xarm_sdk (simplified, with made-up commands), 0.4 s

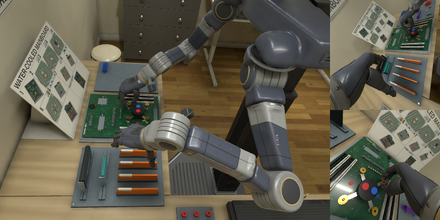R 449 -40 42, 0 0 -100, 100 -4 0, 7, tips 14 36 124, 25 58 125, 6 58 124, -10 43 56, -22 42 51. L 412 310 192, 0 0 -100, -71 70 0, 96, tips 15 12 123, 21 -106 124, 4 -106 125, -13 -107 122, -28 -104 102. Base. Camera 424 746 825, -12 -69 -72, -99 6 10
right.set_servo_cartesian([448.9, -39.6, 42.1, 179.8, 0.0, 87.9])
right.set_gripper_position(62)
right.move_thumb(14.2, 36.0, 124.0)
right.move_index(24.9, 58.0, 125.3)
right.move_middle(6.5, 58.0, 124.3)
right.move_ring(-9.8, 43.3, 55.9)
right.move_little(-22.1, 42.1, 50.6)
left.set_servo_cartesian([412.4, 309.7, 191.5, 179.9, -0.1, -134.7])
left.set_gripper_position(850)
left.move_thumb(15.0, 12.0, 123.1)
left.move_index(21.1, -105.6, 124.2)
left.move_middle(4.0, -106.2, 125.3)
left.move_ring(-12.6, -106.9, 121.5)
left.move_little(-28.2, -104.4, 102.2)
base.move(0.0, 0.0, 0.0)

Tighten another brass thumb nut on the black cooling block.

right.set_servo_cartesian([450.2, -40.5, 42.4, 179.9, 0.1, 98.3])
right.set_gripper_position(109)
right.move_thumb(13.8, 32.9, 124.2)
right.move_index(25.0, 61.1, 125.7)
right.move_middle(6.7, 61.1, 124.6)
right.move_ring(-10.0, 42.7, 55.7)
right.move_little(-21.4, 41.2, 51.3)
left.set_servo_cartesian([412.7, 309.9, 191.5, 179.9, -0.1, -134.7])
base.move(0.2, -0.1, 0.0)
